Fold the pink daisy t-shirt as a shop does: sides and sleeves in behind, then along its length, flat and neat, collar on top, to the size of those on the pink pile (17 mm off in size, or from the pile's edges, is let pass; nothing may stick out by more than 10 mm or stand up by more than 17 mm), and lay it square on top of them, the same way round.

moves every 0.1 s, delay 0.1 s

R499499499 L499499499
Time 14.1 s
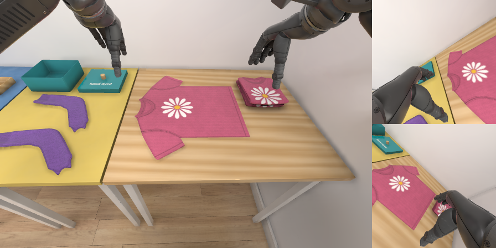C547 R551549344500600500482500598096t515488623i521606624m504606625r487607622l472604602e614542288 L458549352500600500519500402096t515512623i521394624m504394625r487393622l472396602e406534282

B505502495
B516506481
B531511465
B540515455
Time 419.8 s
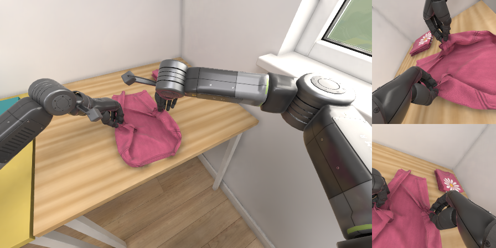C547 R480596358482598502495497600000t517545622i520558626m504555624r488551622l473553609e567549313 L440607348502600504452504412000t516454621i520441626m504446624r488448622l473446609e387579262

L499487492504504497500i500516494
L499487492505504497500
L500487491505504497500
L500488490505504497500
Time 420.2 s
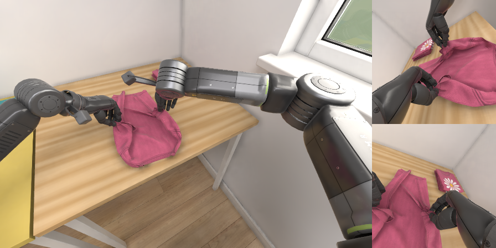C547 R480596358482598502495497600000t517545622i520558626m504555624r488551622l473553609e567549313 L440602345506599510448511416000t517455621i522442626m505446624r488448622l473446609e384579258

L501489490504504497500
L500490490504504497500
L500491490504503497500
L500492490504503497500
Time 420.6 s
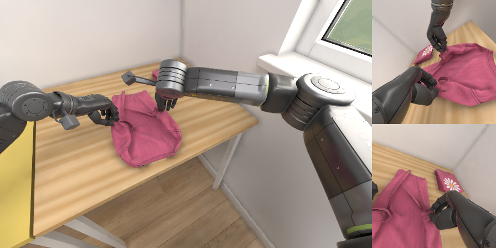C547 R480596358482598502495497600000t517545622i520558626m504555624r488551622l473553609e567549313 L440598342510598515444518419000t517454621i522442626m505446624r488448622l473446609e381579254

L501493491503503497500
L501495492503502498500e494497492
hold
hold
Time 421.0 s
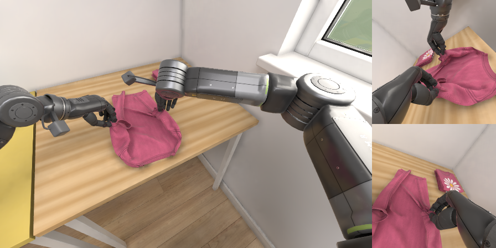C547 R480596358482598502495497600000t517545622i520558626m504555624r488551622l473553609e567550314 L440596339514597518442523422000t517454621i522442626m505446624r488448622l473446609e379578250

hold
hold
R498500499500499500500 L500498498501501499500
R494501499500498501500 L500498498502502499500
R491503499500498501500 L499499497502502498500
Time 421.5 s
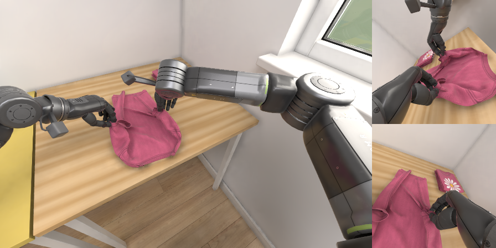C547 R479596358482598502494497600000t517545622i520558626m504555624r488551622l473553609e567549313 L440596338515597520442525423000t517454621i522442626m505446624r488448622l473446609e378578249

R489504500500498501500 L500500497503502498500
R489505500500498501500 L499500497503502498500
R488505499500497502500 L499499497504502498500
R488507499500497502500 L498499496504502497500
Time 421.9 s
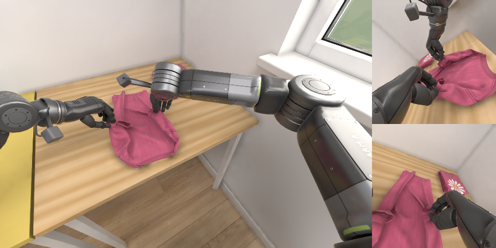C547 R475598359481598501491497600000t517545622i520558626m504555624r488551622l473553609e564551314 L439596338518596523440529425000t517454621i522442626m505446624r488448622l473446609e377579246

R488508499500497501500 L499499496504502497500
R488509499500497501500 L499500496504502497500
R488509498500497501500 L499499496504503497500
R490510498500497501500 L498500496504503496500t501484493
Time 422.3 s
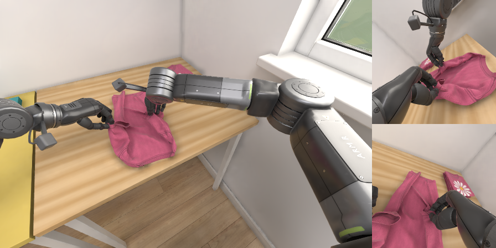C547 R469601358479598500487497599000t517545622i520558626m504555624r488551622l473553609e561553314 L439596337523593528440536429000t517454621i522442626m505446624r488448622l473446609e376580243

R491511498500497500500 L498499496504503496500
R492511498501498500500 L499500496503502497500
R492511497501498500500 L499499497503502497500t501484492r500501500l500501500
R494510498500498500500 L499500496503502497500
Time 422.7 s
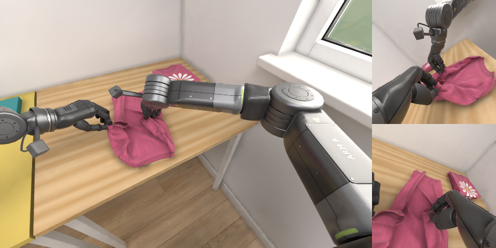C547 R465606358479598500484496599000t517545622i520558626m504555624r488551622l473553609e558555314 L438596336528591531439542433000t517454622i522441626m505445624r488448622l473446609e375581239

R495510498500497500500 L499499497503502497500
R496509498 L500499497503502498500
R497508498500498501500 L500499498
R499504499 L500500498501501499500
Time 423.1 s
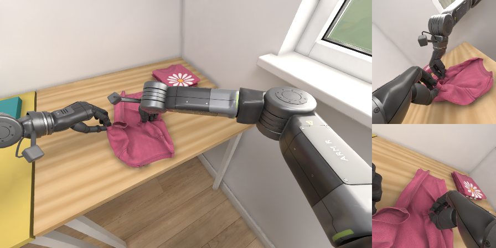C547 R463610357479598499481497598000t517545622i520558626m504555624r488551622l473553609e556558314 L438597335532589534439546436000t517454621i522441626m505446624r488449622l473447609e374582236

R500501499
L501499499
hold
hold
hold
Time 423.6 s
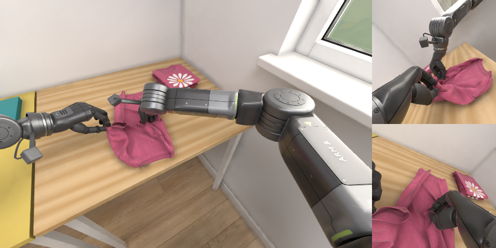C547 R463611357479598499480497598000t517545622i520558626m504555624r488551622l473553609e555559314 L437597335533588534439547436000t517454621i522441626m505446624r488449622l473447609e374582236

hold
Rt500511496i500489496m500497499r500502500l500502500
Rt499497500i500498498m500503500r500508500l500506500
Rt498491503i500501500m500504501l499508500
R501498500t498483503i500507500m500510501r500508499l500510500
Rt499488502i500504500m500506501r500505500l500505500
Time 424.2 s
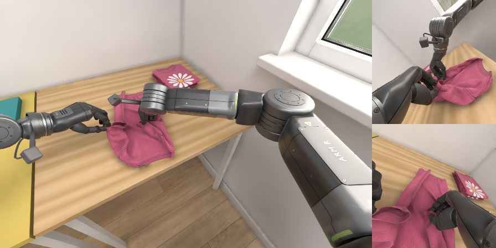C547 R463611357479598499480497598004t515539623i521559625m504558625r488558622l472560609e555559314 L437597335533588534439547436000t517454621i522441626m505446624r488449622l473447609e374582236

R501497500500501500500t500490500i500507500m500507500r500508500l500508500
R501495499t500494500i500505500m500505500r500508501l500506500
R502492499501500499500t500496500l500505500
R502488499501500498500r500502500
